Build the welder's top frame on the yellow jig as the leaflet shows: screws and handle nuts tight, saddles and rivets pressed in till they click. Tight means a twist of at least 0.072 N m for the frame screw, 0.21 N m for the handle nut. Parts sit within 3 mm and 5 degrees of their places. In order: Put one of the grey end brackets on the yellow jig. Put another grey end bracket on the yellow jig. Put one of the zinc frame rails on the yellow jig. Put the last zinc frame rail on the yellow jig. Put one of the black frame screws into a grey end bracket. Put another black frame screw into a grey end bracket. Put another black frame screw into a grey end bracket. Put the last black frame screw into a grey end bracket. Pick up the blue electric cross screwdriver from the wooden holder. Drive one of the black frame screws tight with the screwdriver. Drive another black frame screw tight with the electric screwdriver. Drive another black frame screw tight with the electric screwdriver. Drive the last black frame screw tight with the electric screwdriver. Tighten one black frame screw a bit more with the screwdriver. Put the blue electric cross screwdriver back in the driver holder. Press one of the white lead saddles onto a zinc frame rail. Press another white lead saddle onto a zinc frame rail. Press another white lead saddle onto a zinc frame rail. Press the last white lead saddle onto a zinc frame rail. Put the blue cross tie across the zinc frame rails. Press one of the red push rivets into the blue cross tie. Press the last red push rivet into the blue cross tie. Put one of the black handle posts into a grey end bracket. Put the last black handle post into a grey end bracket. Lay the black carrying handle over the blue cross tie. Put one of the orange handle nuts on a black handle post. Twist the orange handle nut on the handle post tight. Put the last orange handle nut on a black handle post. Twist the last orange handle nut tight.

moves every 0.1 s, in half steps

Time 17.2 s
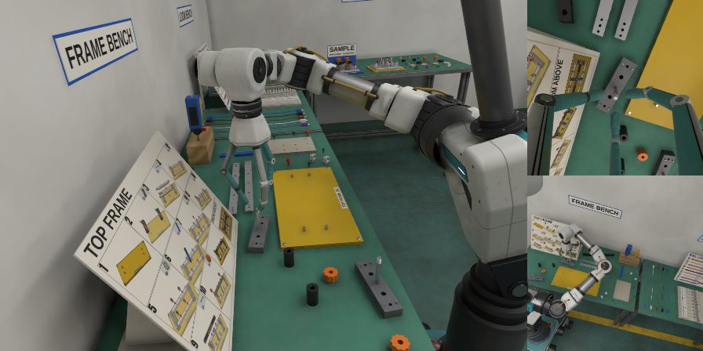C527 R485604426501600500599499485036t500476699i521512700m479512700e519548505

hold
hold
R503524500
R503552500e499524512
R503574500
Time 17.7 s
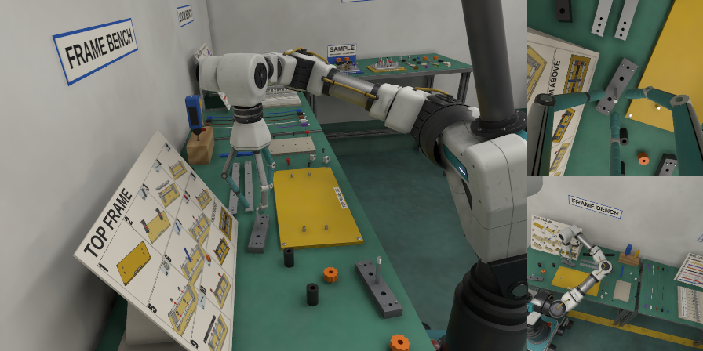C527 R485606426500600500599500485036t500476699i521512700m479512700e519550506

R503574500500498500500
R501550498
R501524498
hold
hold
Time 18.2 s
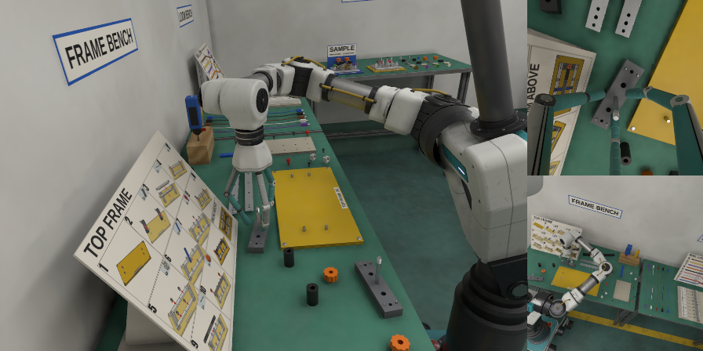C527 R485618426500600500599500485036t500476699i521512700m479512700e518554507

hold
Rt500504500i496498500m505497500
hold
Rt500504500i496498500
Rt500504500i496497500m505497500
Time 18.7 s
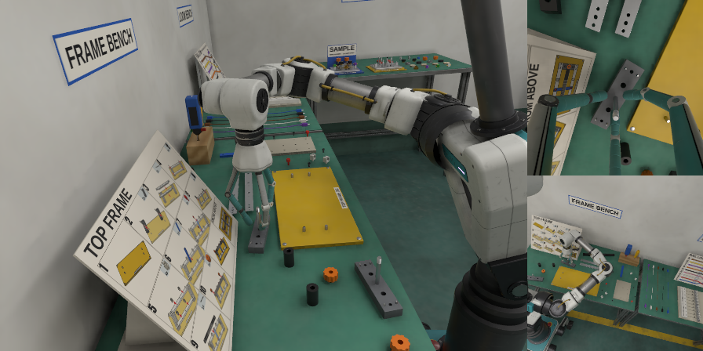C527 R485619426500600500599500485026t500480699i517510699m484509700e518554507

Rt500504500i496497500m505497500
Rt500504500i496497500m505497500
Rt500504500i495498500m505497500
Rt500504500i495498500m505497500
Rt500504500i496498500m505497500
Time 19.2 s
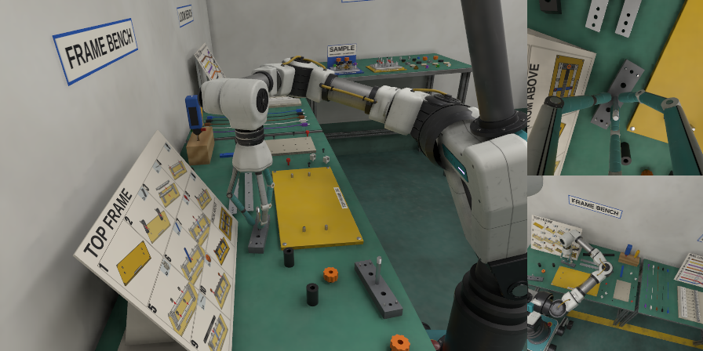C527 R485618426500600500599500485012t500486699i511506700m490506700e518554507

Rt500504500i496497500m501500499
Rt500504500i496497500m500500499
Rt500504500i496497500
Rt500504501i500500499
Rt500504500i500500499
Rt500506498i489494496m509495497
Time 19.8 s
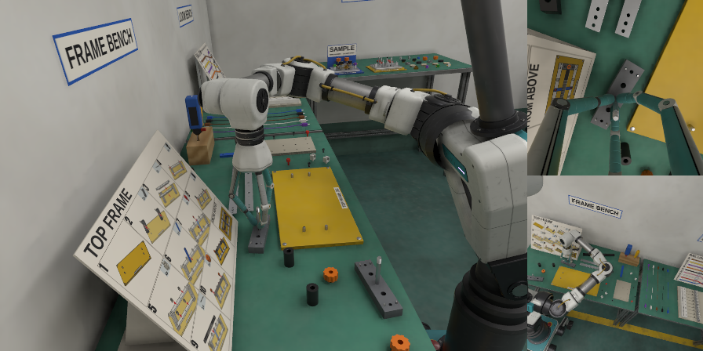C527 R485618426500600500599500485006t500493700i508504699m490506700e518554507

Rt500519490i472484486m526485487
Rt500526487i464479480m535480481
Ri466481481m535481481
Rm534480481
Rt500524488i463482478m532480480
Rt500528486i459479474m535477477
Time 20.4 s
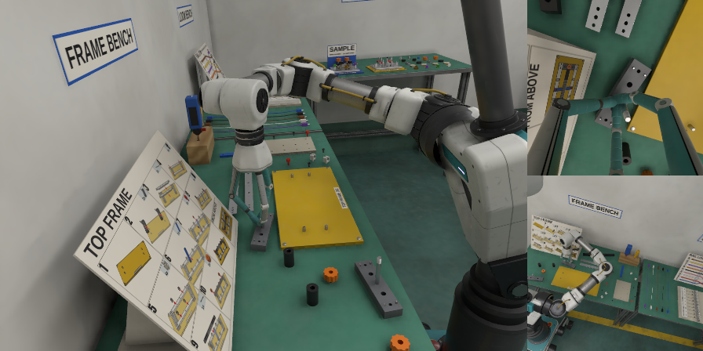C527 R485619426500600500599500485000t500499696i505499698m498504697e518554507

R503494500t500498503i498502501m499498502
R504490498
R504486498i497503501m498496502
R502484497t500508497i484495494m511491495
R501486498t500523489i466484482m530481483
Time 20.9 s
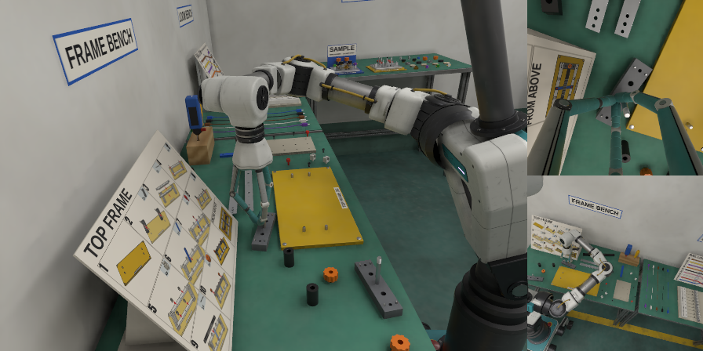C527 R486617426500600500599499485000t500496699i506500700m496504700e518554507

Rt500536480i452476467m544473468
Rt500536480i451476466m544472468
Rt500534481
Rt500499502i497509504m491492505
Rt500476513i523525518m461507522
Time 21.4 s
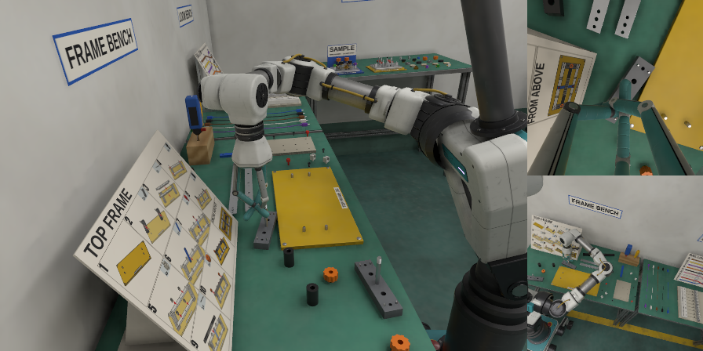C527 R485616426501600500599499485046t500521687i480476683m536494679e518553507

Rt500477513i522525517
hold
R502498497
hold
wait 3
R501492498
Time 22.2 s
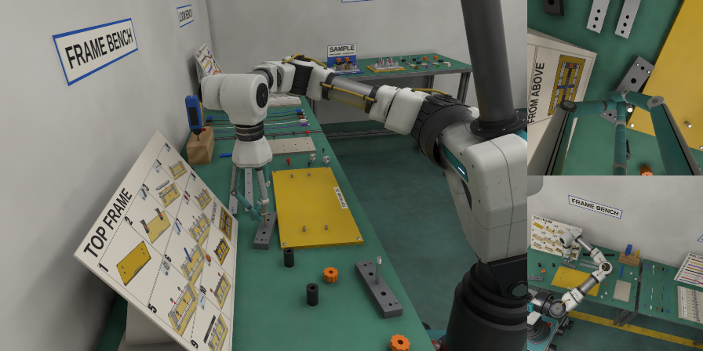C527 R485616426500600500599499485009t500505697i502487697m515502693e518553507

R501486498
R501482498
R502484497m483499506
R502488497
hold
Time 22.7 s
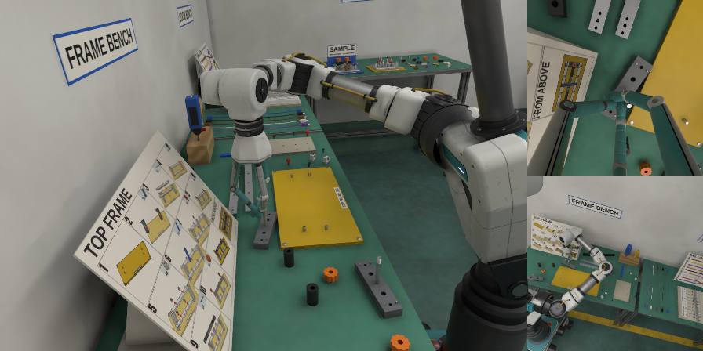C527 R485614426500600500599500485009t500505697i502487697m515502693e518552507

hold
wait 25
R503482500
R504468498
R502456497
R502456497
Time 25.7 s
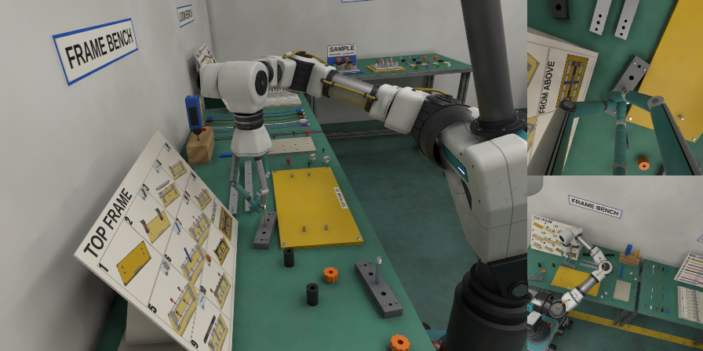C527 R486609426500600500599500485009t500505697i502487697m515502693e519550506

R502468497
hold
hold
R501498498
hold
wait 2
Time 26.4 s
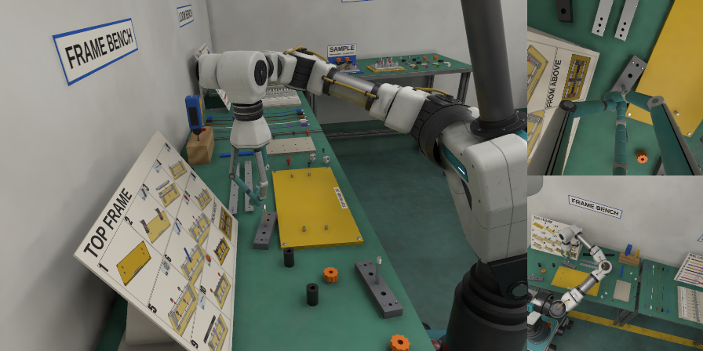C527 R486605426500600500599500485009t500505697i502487697m515502693e519548506

R509498504500502500500t500492503i505508503m484504506
R515498510500504500500t500486503i510511503m479507506
R520498514502506501500t500478503i516516503m472510506
R520498514502506501500t500477502i516517502m472510505
R516498509i507515500m483503501
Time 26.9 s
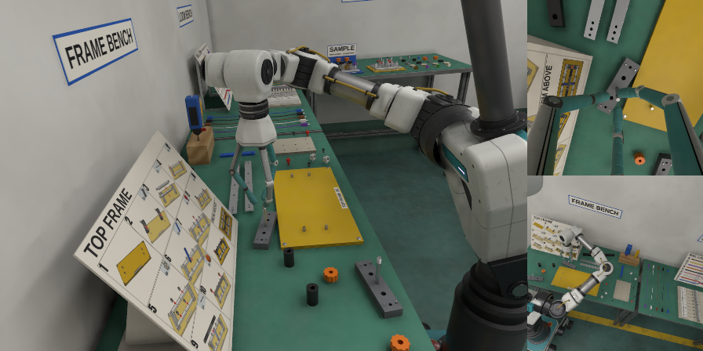C527 R488605429500600500598500482019t500484700i516501699m489511699e521548508

R509498504500502500500
hold
hold
hold
R501522496t500505500i496498500m504498500
R501546496e498522506
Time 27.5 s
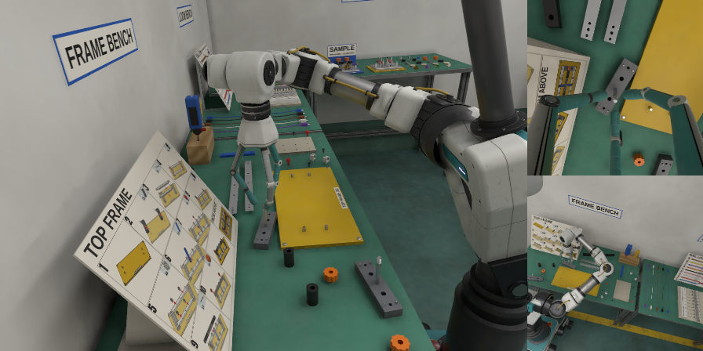C527 R489608429500600500598500482025t500481700i517509699m483510699e521549509

R501566496i496498500m504498500
R502566497500502500500t500509497i490495497m510494497
R504546498t500500499i499500500m501499500
R501522498
Rt500495502
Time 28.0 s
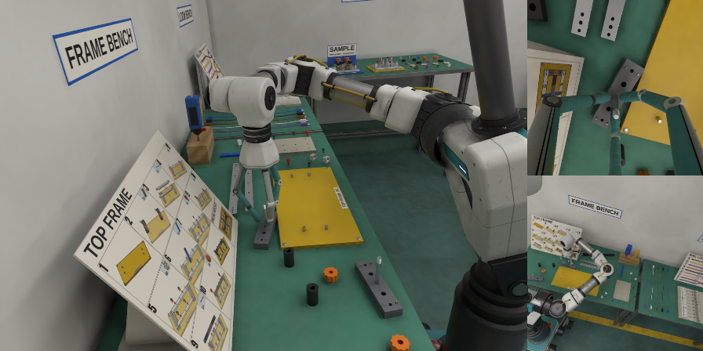C527 R489618429500600500598500481018t500484699i513508699m487508699e520554510

Rm498501501
hold
Rt500503500i498499500m502499500
Rt500506500i496498501m504497500
Rt500506500i496498500m504497500
Rt500505500i496497500m504498500
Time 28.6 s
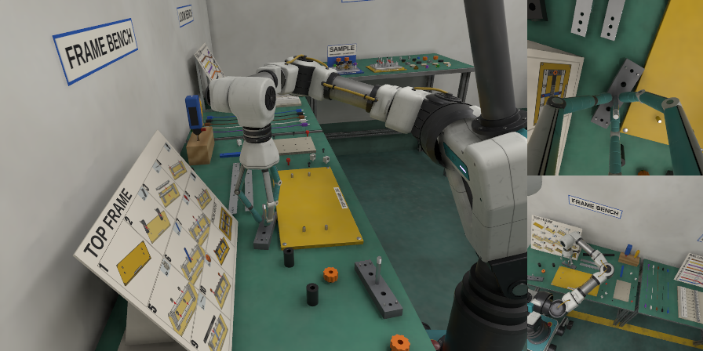C527 R489618429500600500598500481011t500489700i511506700m489506700e520554510

Rt500503499i496498499m503498499
Rt500507498i491495497m509495497
Rt500502499i499499499m501499499
Rt500505499i494496498m506497498
Rt500508497i490494496m510495496
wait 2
R502494497
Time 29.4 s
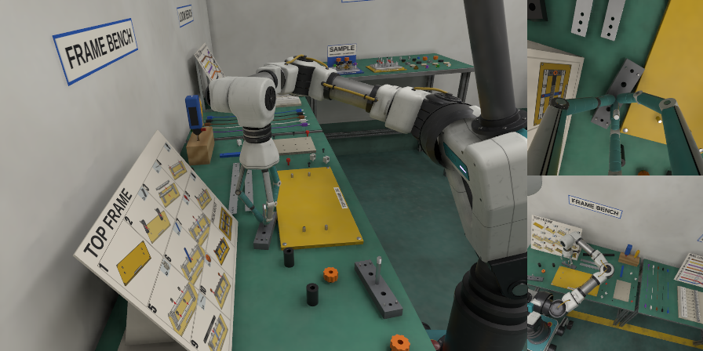C527 R489618429500600500598500481003t500493699i508504699m493504699e520554510

R501492498t500506498i490495496
R501490498
R501488498
R501488498
R501488498
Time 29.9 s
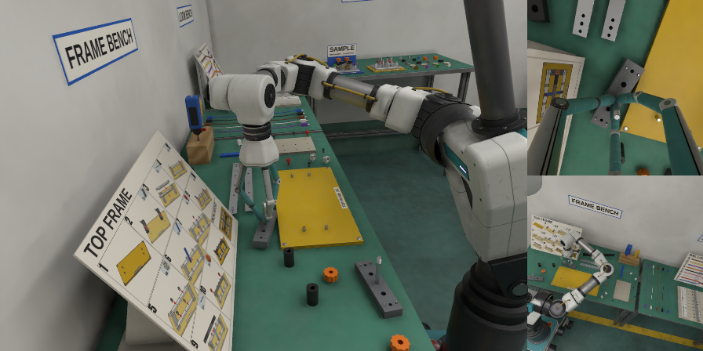C527 R489617429500600500598500481003t500493699i508505699m493504699e520554510

hold
R501492498
hold
hold
hold
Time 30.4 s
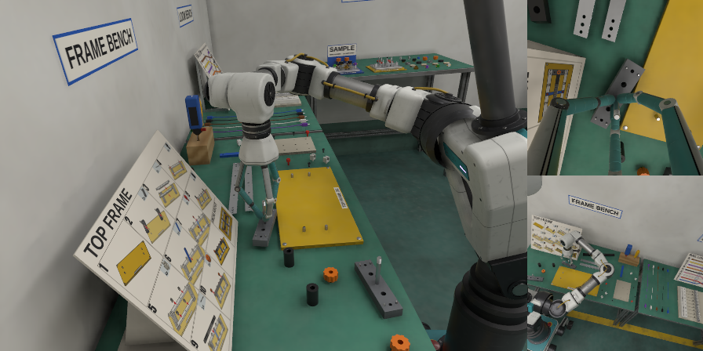C527 R489616429500600500598500481003t500493699i508505699m493504699e520553510

R502494497
R502488497
R503482500
R503478500
R505476506500504500500
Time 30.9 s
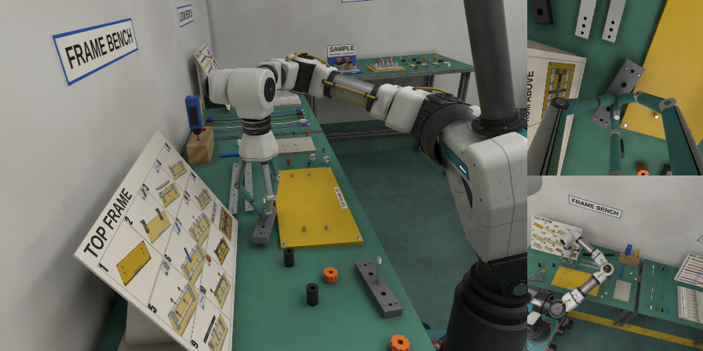C527 R489614429500600500598500481003t500493699i508505699m493504699e521552510

R510476514500508500500
R515484530500518500500
R519492543500526500500
R523496551500530500500
R523496551500532500500
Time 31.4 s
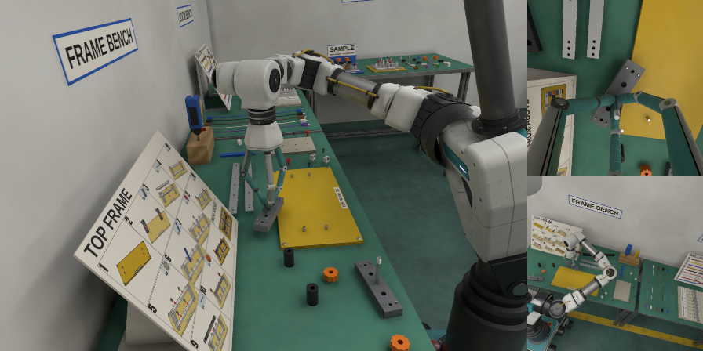C527 R493612437500600500594500465003t500493699i508505699m493504699e526552517

R526496550501532498500i489496496m510496496e540500548
R525496552501532498500
R525496552501532498500
R525494552500532500500
R523494551502532501500
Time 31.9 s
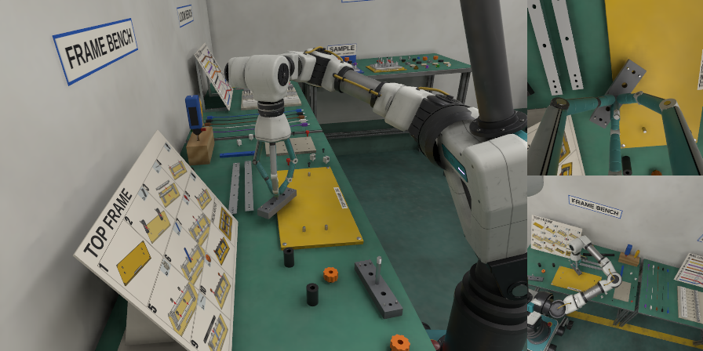C527 R498611449500600499582500442003t500493699i508505699m492504699e535552526

R523496551502532501500
R523496551501532498500
R523496551501532498500
R525496552501532498500
R525496552500532500500
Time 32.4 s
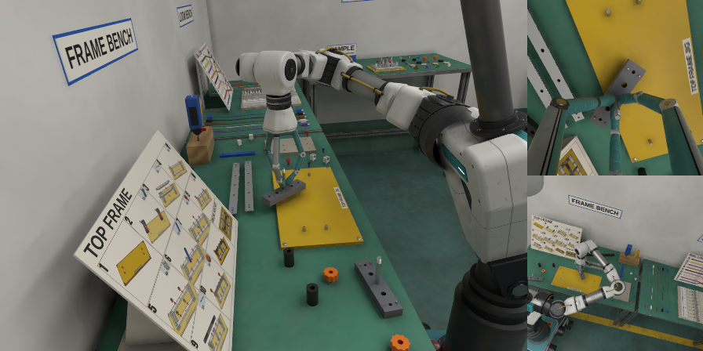C527 R503611461500600500565500424003t500493699i508505699m492504699e545554535

R526496550500532500500
R526496550502532501500
R526496550502532501500e556510532
R525496552501534498500
R525494552501534498500
